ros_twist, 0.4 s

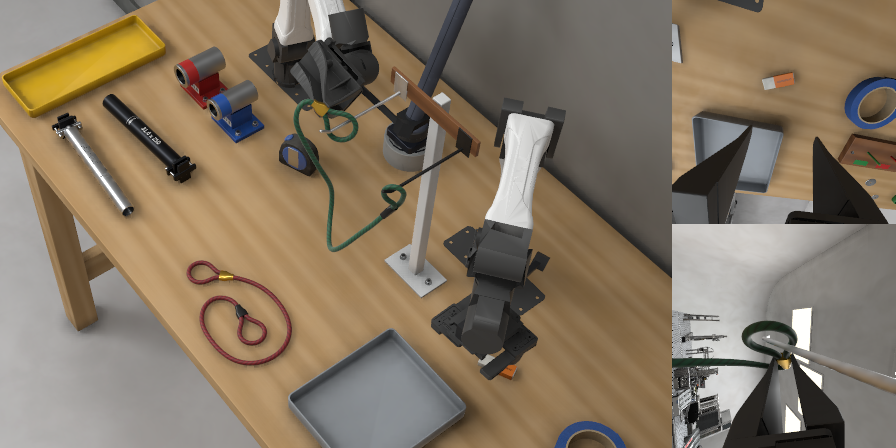R 311 122 416, 82 28 50, -56 22 80, 18. L 232 466 139, 2 4 -100, -3 100 4, 75. Camera 1035 1000 1597, -40 -47 -79, -78 62 3

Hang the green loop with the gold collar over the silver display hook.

right_twist: {linear: {x: -0.061, y: -0.005, z: -0.029}, angular: {x: 0.48, y: 0.39, z: 0.28}}
right_gripper: {position: 0.014}
left_twist: {linear: {x: 0.000, y: 0.000, z: 0.000}, angular: {x: 0.00, y: 0.00, z: 0.00}}
left_gripper: {position: 0.075}
